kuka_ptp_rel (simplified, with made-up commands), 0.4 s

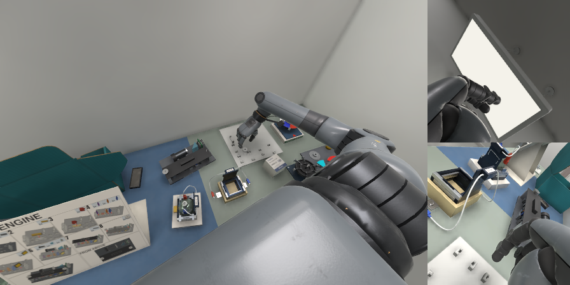R joints 5 63 -15 89 101 -77 -89, 437 -405 937, 0 0 -100, 2 100 0, 32, tips 16 13 123, 26 79 125, 6 43 74, -13 40 67. L joints 26 32 40 135 -141 19 -77, 368 297 1714, 26 -60 75, -39 -78 -49, 96, tips 17 13 122, 29 -106 123, 6 -107 125, -18 -107 121. Torso joints 831. Base. Head -30 54. Camera 113 -37 1576, 51 -29 -81, -50 -87 0

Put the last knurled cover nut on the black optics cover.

R: PTP_REL {A1 1.32, A2 -1.74, A3 -1.45, A4 -3.52, A5 -1.06, A6 -0.41, A7 -2.85}
R: GRIP(32.5)
L: PTP_REL {A1 0.09, A2 -0.07, A3 0.00, A4 0.14, A5 -0.06, A6 0.16, A7 0.00}
